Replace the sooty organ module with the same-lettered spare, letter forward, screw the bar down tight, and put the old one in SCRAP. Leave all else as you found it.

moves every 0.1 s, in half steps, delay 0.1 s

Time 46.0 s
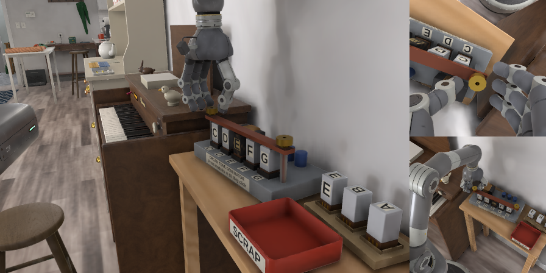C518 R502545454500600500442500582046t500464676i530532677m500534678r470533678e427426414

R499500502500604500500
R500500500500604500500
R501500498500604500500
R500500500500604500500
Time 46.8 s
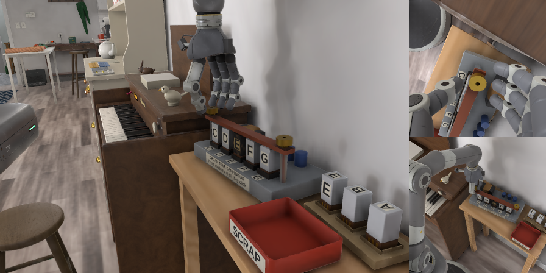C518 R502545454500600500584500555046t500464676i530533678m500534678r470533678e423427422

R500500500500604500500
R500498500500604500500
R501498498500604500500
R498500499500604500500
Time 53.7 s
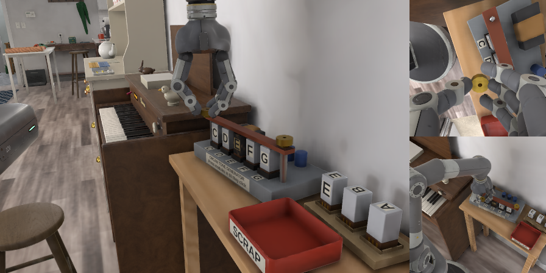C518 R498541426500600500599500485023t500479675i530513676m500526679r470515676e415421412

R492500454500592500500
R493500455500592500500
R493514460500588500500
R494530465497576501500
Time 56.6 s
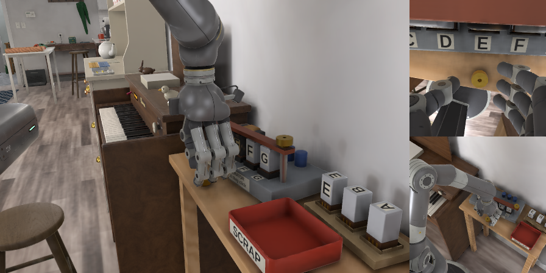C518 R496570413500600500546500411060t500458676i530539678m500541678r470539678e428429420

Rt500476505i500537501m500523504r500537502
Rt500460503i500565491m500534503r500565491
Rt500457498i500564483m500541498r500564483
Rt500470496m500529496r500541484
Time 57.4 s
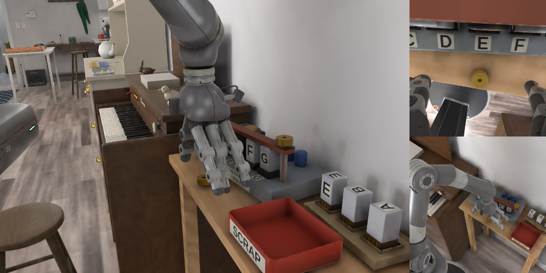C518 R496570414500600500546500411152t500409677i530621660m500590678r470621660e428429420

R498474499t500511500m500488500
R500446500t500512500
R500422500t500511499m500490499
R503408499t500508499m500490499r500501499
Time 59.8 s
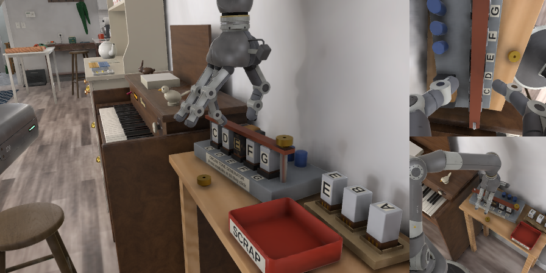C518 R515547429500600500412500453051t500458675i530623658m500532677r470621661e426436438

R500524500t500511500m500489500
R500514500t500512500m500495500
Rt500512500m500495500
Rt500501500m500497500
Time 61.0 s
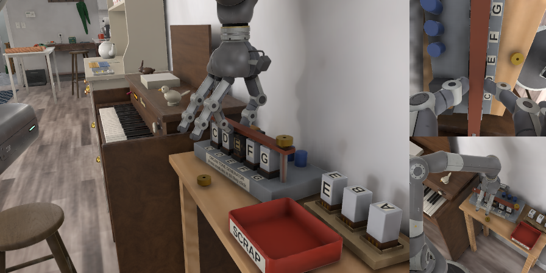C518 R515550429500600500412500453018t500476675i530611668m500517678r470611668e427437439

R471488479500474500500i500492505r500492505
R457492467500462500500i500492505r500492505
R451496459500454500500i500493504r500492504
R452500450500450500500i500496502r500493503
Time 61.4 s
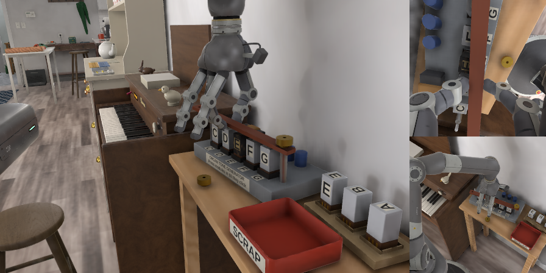C518 R509548425500600500422500438018t500476675i530603673m500517678r470603672e423432434

R456500446500450500500
R461498442500450500500i500499500r500496502
R468500439499450502500
R475504436499450502500i500498501
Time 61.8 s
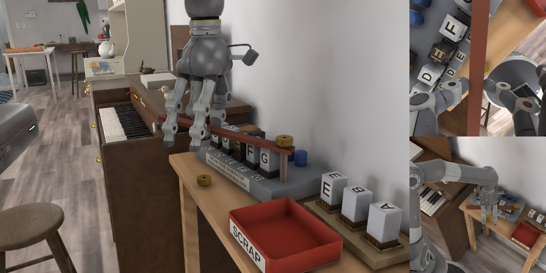C518 R499548413500600501451501413018t500475675i530598675m500517678r470596675e417424422

R479510437500452500500i500497501
R486516434500452500500
R492520435500452500500
R499524442498458499500
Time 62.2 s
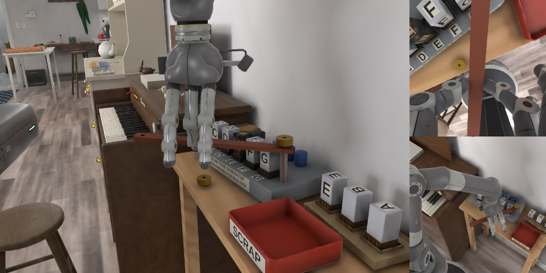C518 R494551397500600501492501400018t500475675i530595676m500517678r470594677e418422412

R503526452498466499500
R505526463499472502500
R505520470499478502500
R503510485
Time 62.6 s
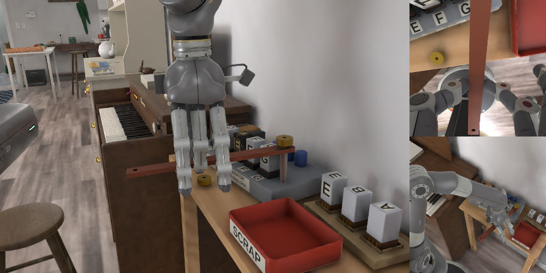C518 R495556387500600500518500402018t500475675i530595676m500517678r470594677e424424409

R500502496
R500502500500500500500
hold
hold
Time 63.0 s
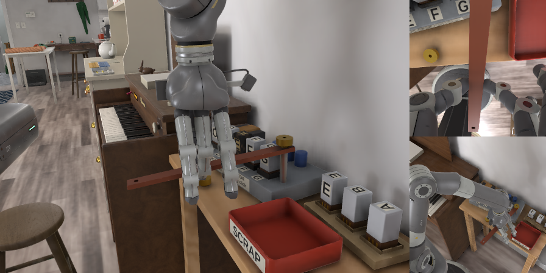C518 R495557386500600500521500402018t500475675i530595676m500516677r470594677e424424409

Rt500508498m500487496
R499500502t500503499m500496498
Rt500499500m500501500
R500494500t500498500m500502500
R500472500t500496500m500503500
R501450506500504500500t500496500m500504500
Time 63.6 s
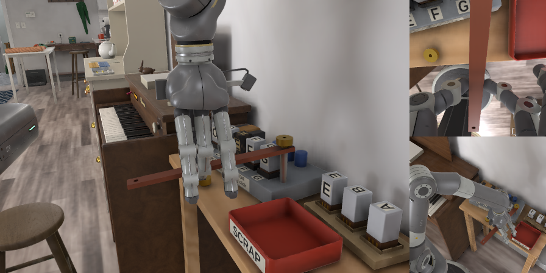C518 R495556386500600500521500402022t500474675i530595676m500519678r470594677e422423408

R514442523500522500500t500487500i500514492m500515500r500515492
R527446543500544500500t500483500i500517491m500520500r500517491
R536466562500558500500t500487500i500517490r500520488
R541486569500566500500t500493500i500515490r500516489
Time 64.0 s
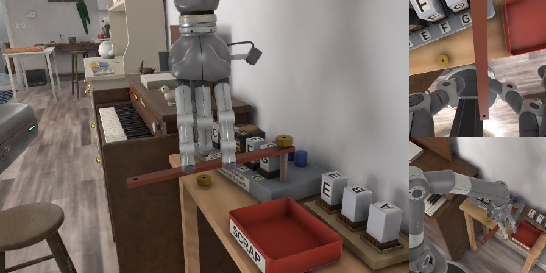C518 R499544392500600500497500400050t500461676i530608669m500534678r470608670e418422411

R544496571500570500500i500513490r500513490
R544496571500570500500i500510492r500509493
R542494572500570500500i500506495
R543494570500568500500r500503498
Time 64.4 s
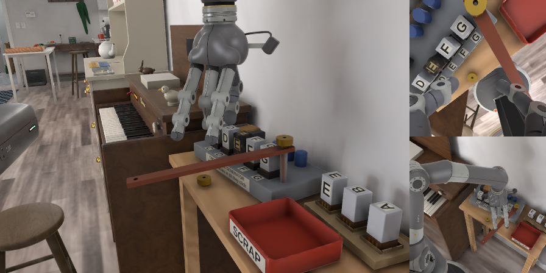C518 R508542408500600500447500415059t500457676i530622659m500540678r470623658e423427424

R543502570501566498500e523540565
R538512563501562498500
R523528541501540498500
R511540516501516498500r500502498
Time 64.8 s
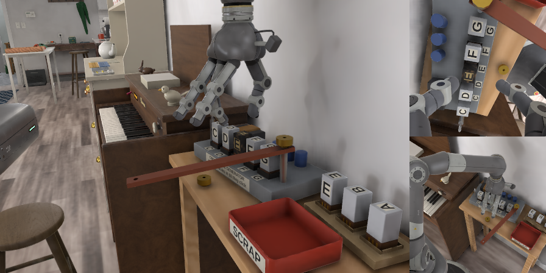C518 R517544423500600500413500450059t500457676i530624657m500540678r470623658e428436436

R503528502500504500500
hold
R498500499
hold
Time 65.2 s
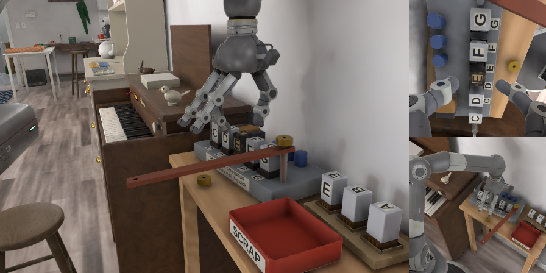C518 R518548424500600499411499454059t500457676i530624657m500540678r470623659e429438438

R501502498t500504500m500496500r500502498
R501514498t500512500m500488500
R498528499
R498534499t500512500m500488500
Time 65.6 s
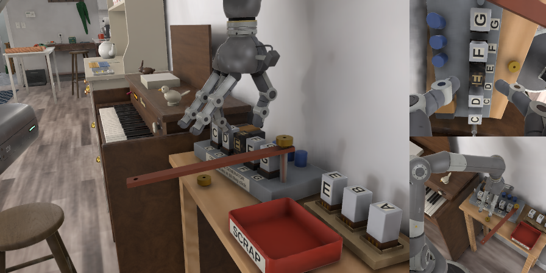C518 R518550424500600499412500453053t500460676i530624657m500536678r470622659e430438438

R500530500t500512500m500488500
R500516500t500505500m500497500
R500504500t500507498i500498502m500489496r500501499
Rt500516494i500493506m500475489r500498502
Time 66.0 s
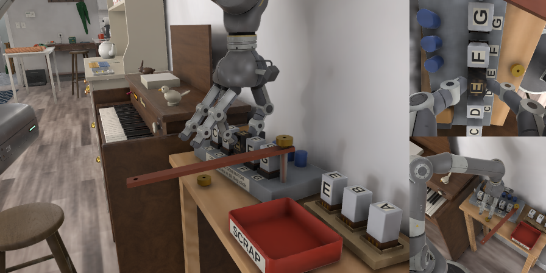C518 R518556424500600500412500453028t500473676i530624657m500524678r470622659e432440439

Rt500527488m500461479r500495504
Rt500529487i500492506m500460478r500492506
Rt500530487i500492506m500459478r500492506
R503496492i500492506r500495504
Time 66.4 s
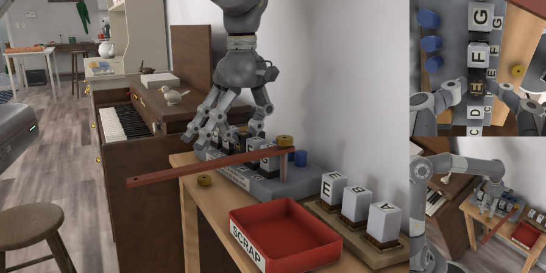C518 R518556424500600500412500453023t500474675i530616664m500520676r470613667e432440439

R505492484t500529487i500492505r500498501
R506492487i500492505
R503494495i500492505r500499500
R495494508i500492505r500496502
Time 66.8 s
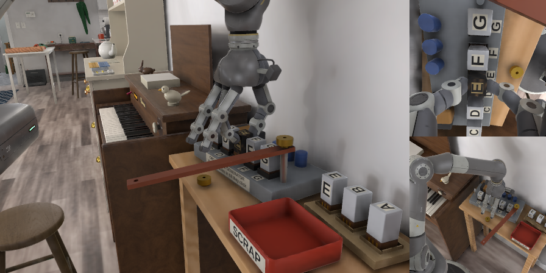C518 R518555422500600500412500453023t500475675i530607670m500521676r470608670e432440438

R489494521i500492504r500494504
R491496518i500495502r500493504
R496498507
R504500493i500496501r500498501
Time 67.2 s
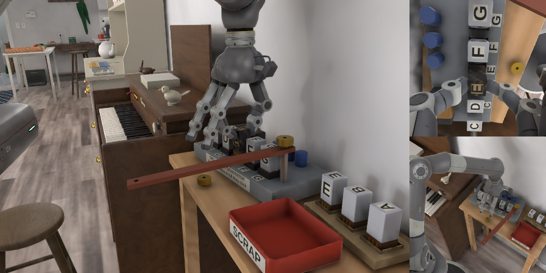C518 R517554425500600499412500453022t500475675i530598675m500521676r470602674e430439439

R507500485r500498501
R504500491
R499498502
R498498506
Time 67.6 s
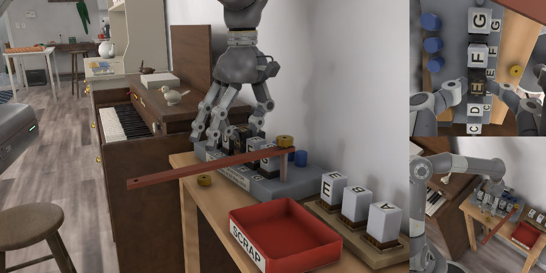C518 R518554423500600500412500453022t500475675i530594676m500521676r470599675e431439438

hold
R500500500
hold
R500496500
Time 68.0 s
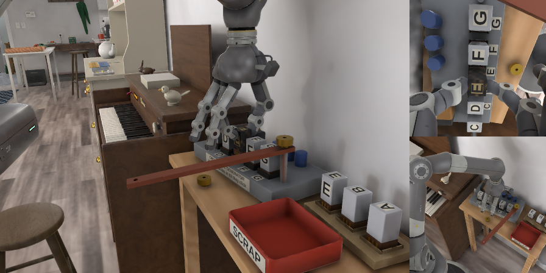C518 R518553424500600499412500453022t500475675i530594676m500521676r470599675e431439439

R500476500
R498452499
R499424497501498498500
R502410489500494500500
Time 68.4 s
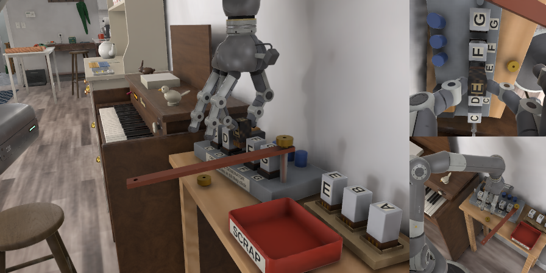C518 R518543424501600500412500453022t500475675i530594676m500521676r470599675e427435436

R506428466499474502500
R512458441500454500500
R513482425502442501500
R512494419502438501500
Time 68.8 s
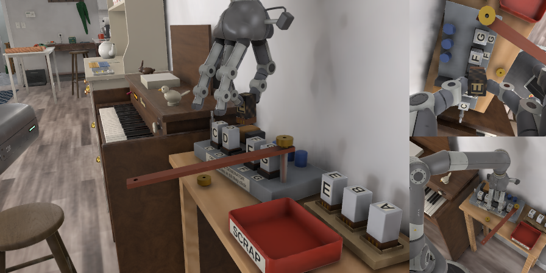C518 R520532412500600500430500428022t500475675i530594676m500521676r470599675e427431426

R513500420500438500500
R513500420500438500500
R513500420500438500500
R513500418500438500500
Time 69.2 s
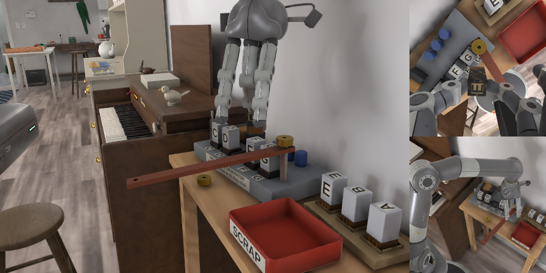C518 R523533395500600500471500404022t500475675i530594676m500521676r470599675e432430416

R513500420500438500500
R513500420498438499500
R513500420498438499500
R512500419500438500500
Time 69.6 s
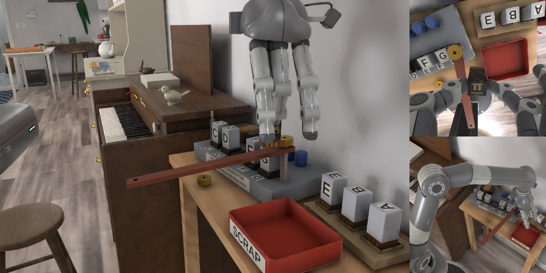C518 R526532377500600500519500402022t500475675i530594676m500521676r470599675e437431406

R512512422500440500500
R512528429500446500500
R507556452500462500500
R505580474501480498500
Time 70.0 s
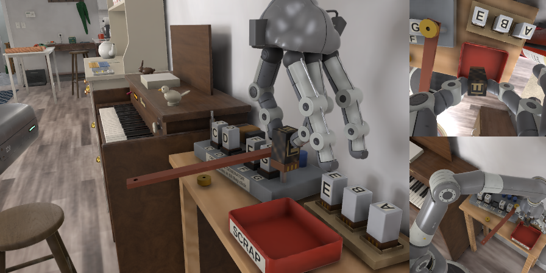C518 R528539362499600500555501417022t500475675i530594676m500521676r470599675e444434398

R501574491499492497500
R499552497
R497526501
hold
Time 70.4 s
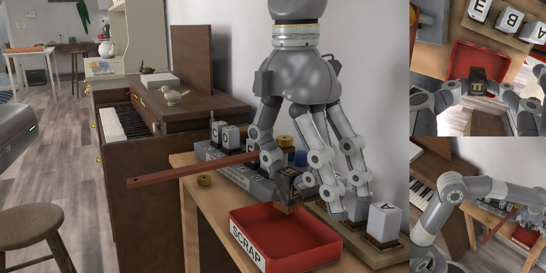C518 R528552361500600500558500419022t500475675i530594676m500521676r470599675e448438397

R501500503500500500500
hold
R500502500t500526489m500462481r500499500
R500518500t500523491m500466484
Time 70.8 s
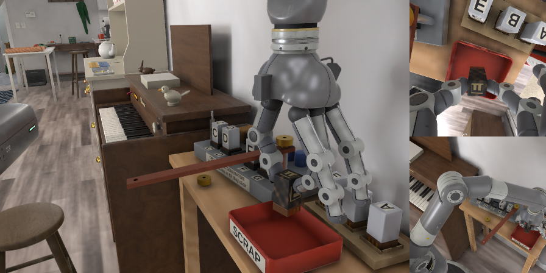C518 R528552361500600500558500419023t500475675i530594676m500521676r470599675e448438397

R500538500t500521492m500470487r500499500
R500550500t500519493m500472488r500497501
R500550500t500518494m500474489
R500538500t500516494m500475490r500497501
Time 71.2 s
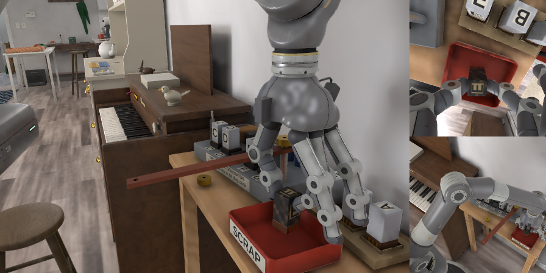C518 R528562361500600500558500419023t500475675i530594676m500521677r470596676e452441396

R500522500m500476491
R498508499t500515495m500477491
Rm500478492
R500504500t500514495m500479492
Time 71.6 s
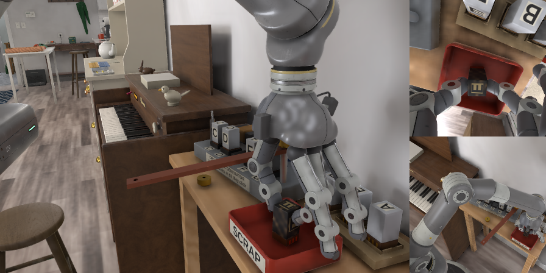C518 R528564361500600500558500419023t500475675i530594676m500521677r470594676e453442396

hold
Rt500511497m500484495
R500502500t500504499m500494499
R500500500t500499500m500501500
Rt500498500m500502500
R500496500t500497500m500503500
R500474500500498500500t500496500m500504500
R502450501500492500500t500492500i500514493m500509500r500514493
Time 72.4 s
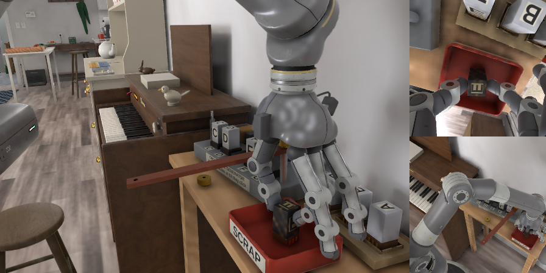C518 R528563361500600500559500419030t500472675i530594676m500524677r470594676e452441396

R505448510498464499500i500517491r500520489
R509460523497432498500t500495500i500521488r500522486
R512474529497414498500i500515490r500516489
R513484532498406496500i500512491r500512491
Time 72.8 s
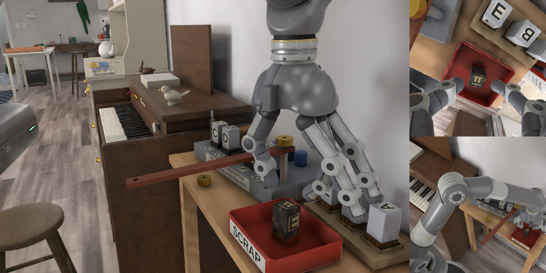C518 R530553364502600499584498445044t500465675i530613666m500532677r470614665e447437395

R513490532499404497500i500509493
R512490529499408497500r500504497
R511492524500426496500
R508494517502448497500
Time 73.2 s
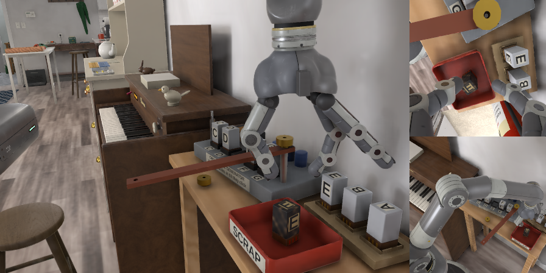C518 R533551371505600500599495513045t500464675i530624657m500533677r470624658e444435391

R505496508501472498500r500501499
R502500501500492500500
Rr500502498
hold
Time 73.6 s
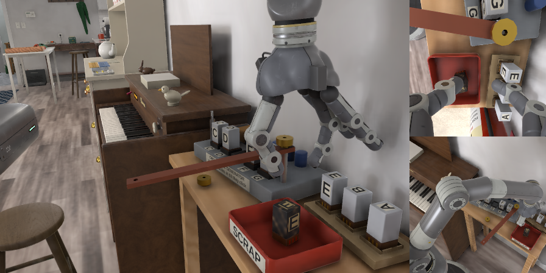C518 R533550373506600502595494531045t500464675i530624657m500533677r470623659e444435389

Ri500497503m500501501r500499501
Ri500488510r500491508
Ri500484513r500486511
Ri500486511r500485511
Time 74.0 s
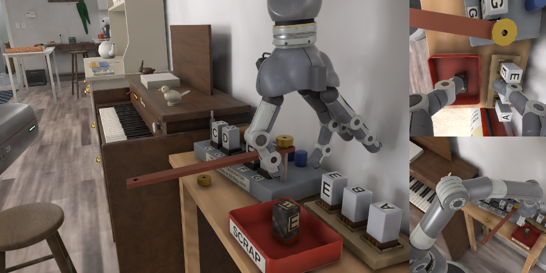C518 R534550373506600502595494530046t500464675i530615665m500534678r470616665e444435389

Ri500483511r500483511
Ri500482510r500482510
Ri500482510r500482509
Ri500482508r500481508
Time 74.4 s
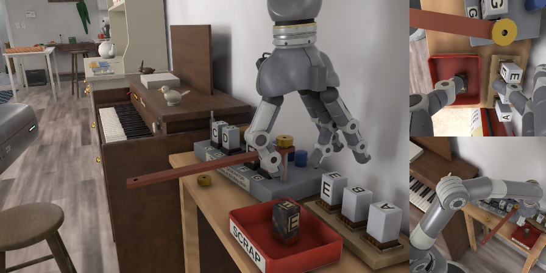C518 R533551373506600502595494530046t500464675i530591680m500534678r470595677e444435389

Rr500481507
Ri500489504r500481506
Ri500490503r500481505
Ri500491502r500485503
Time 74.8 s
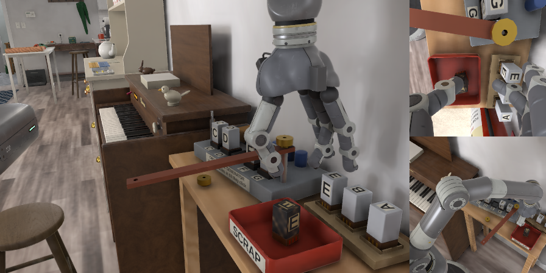C518 R533551373506600502595494530046t500465675i530578685m500534678r470572685e444435389

Rr500489502
Ri500507497r500507497
Ri500507497r500500499
Ri500490502r500493500
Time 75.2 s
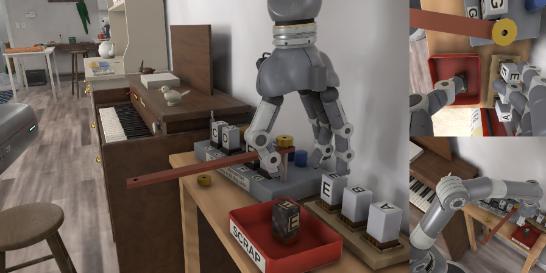C518 R533550373506600502595494530046t500464676i530577684m500534678r470568685e444435389

Ri500485503r500487501
Ri500484503r500488501
Ri500490501r500491500
Ri500492500r500493499
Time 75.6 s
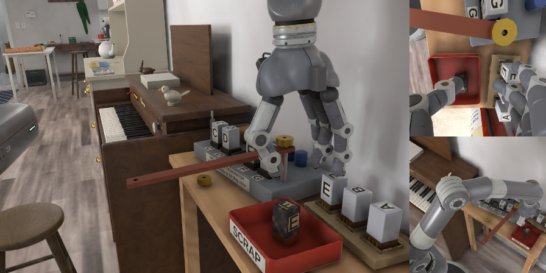C518 R533551373506600502595494530046t500464675i530561687m500534678r470554686e444435389

Ri500493500r500494499
Ri500494500r500495499
Ri500494499r500494498
Ri500494499r500494498
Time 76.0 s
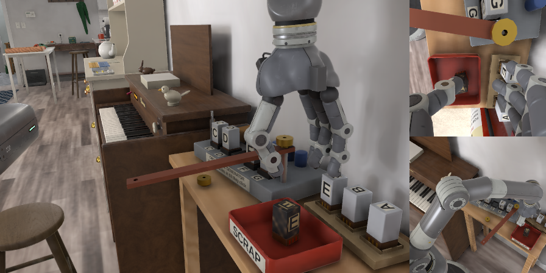C518 R533551373506600502595494530046t500464675i530554687m500534678r470548685e444435389

Ri500495499r500494498
Ri500494499r500494498
R502500501i500494499r500494498
R516500505i500494498r500494498
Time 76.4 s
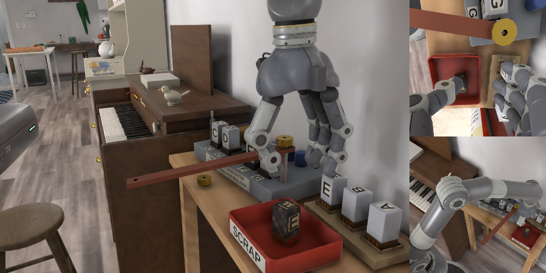C518 R534550373506600502595494530046t500464675i530546686m500534678r470539682e444435390

R531502511i500495498r500494497
R545504515i500495498r500495497
R554504516i500494498r500495497
R550506515i500494498
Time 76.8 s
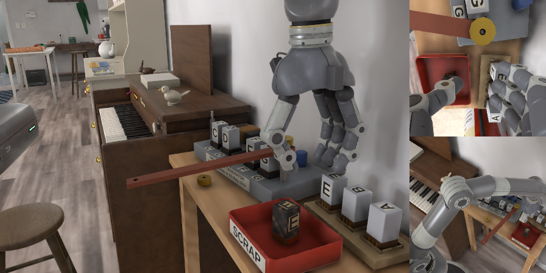C518 R541551375505600502595494530046t500464675i530540683m500534678r470532679e449438390

R543510514i500494498e531530511
R532510509i500495497
R522510507i500495497
R509506504i500495497
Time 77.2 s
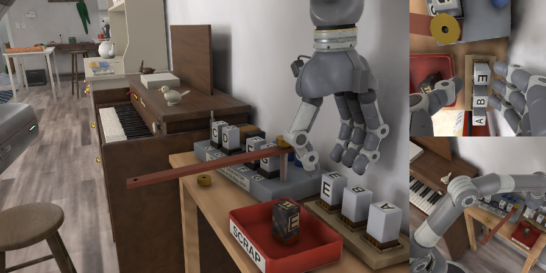C518 R550553378505600502595494530046t500464675i530532680m500534678r470530678e457446392

R503502502
hold
hold
R500514500
R501528498
